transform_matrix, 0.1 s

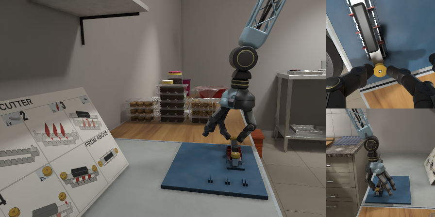R 618 -236 70, 6 -5 -100, 73 -68 7, 22, tips 0 -24 175, 30 97 175, 0 20 177, -30 98 175. Camera 1005 537 334, -16 -97 -19, -99 17 -2
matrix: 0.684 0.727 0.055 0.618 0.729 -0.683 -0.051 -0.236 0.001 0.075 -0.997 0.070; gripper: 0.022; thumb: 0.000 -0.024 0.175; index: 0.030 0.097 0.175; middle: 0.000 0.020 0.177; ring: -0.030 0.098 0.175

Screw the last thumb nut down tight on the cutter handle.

matrix: 0.930 0.366 0.028 0.618 0.367 -0.928 -0.068 -0.236 0.001 0.074 -0.997 0.070; gripper: 0.007; thumb: 0.000 -0.018 0.173; index: 0.030 0.095 0.176; middle: 0.000 0.011 0.174; ring: -0.030 0.095 0.176
